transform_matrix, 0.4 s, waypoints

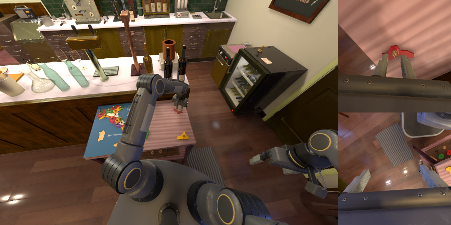R 236 -331 287, 0 0 -100, 0 100 0, 110. L 603 97 49, 0 0 -100, 25 97 0, 27. Base. Camera 43 19 766, 56 16 -81, 28 -96 0
right matrix: -1.000 0.000 -0.002 0.236 0.000 1.000 0.000 -0.331 0.002 0.000 -1.000 0.287; gripper: 0.110
left matrix: -0.968 0.250 -0.004 0.603 0.250 0.968 0.002 0.097 0.004 0.001 -1.000 0.049; gripper: 0.027
base: 0.000 0.000 0.000

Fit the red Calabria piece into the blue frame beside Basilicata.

right matrix: -1.000 0.000 -0.002 0.236 0.000 1.000 -0.002 -0.331 0.002 -0.002 -1.000 0.287
left matrix: -0.969 0.249 -0.004 0.602 0.249 0.969 0.002 0.097 0.004 0.001 -1.000 0.028
